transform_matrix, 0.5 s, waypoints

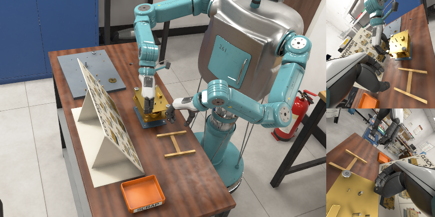R 565 -43 970, 3 3 -100, 66 75 5, 10, tips 14 35 124, 24 60 126, 7 59 125. L 558 123 1031, -1 0 -100, -42 91 0, 33, tips 16 -23 124, 21 -71 126, 4 -71 126. Base. Camera 1267 646 1892, -55 -48 -68, -73 67 12
right matrix: -0.755 0.655 0.033 0.565 0.656 0.754 0.034 -0.043 -0.003 0.048 -0.999 0.970; gripper: 0.010; thumb: 0.014 0.035 0.124; index: 0.024 0.060 0.126; middle: 0.007 0.059 0.125
left matrix: -0.909 -0.417 -0.005 0.558 -0.417 0.909 -0.002 0.123 0.006 0.001 -1.000 1.031; gripper: 0.033; thumb: 0.016 -0.023 0.124; index: 0.021 -0.071 0.126; middle: 0.004 -0.071 0.126
base: 0.000 0.000 0.000

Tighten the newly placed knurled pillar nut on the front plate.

right matrix: 0.055 0.997 0.045 0.565 0.998 -0.055 -0.003 -0.042 -0.001 0.045 -0.999 0.969; gripper: 0.000; thumb: 0.017 0.052 0.118; index: 0.022 0.050 0.122; middle: 0.006 0.050 0.121
left matrix: -0.909 -0.417 -0.005 0.559 -0.417 0.909 -0.001 0.123 0.005 0.001 -1.000 1.031; gripper: 0.034; thumb: 0.015 -0.022 0.125
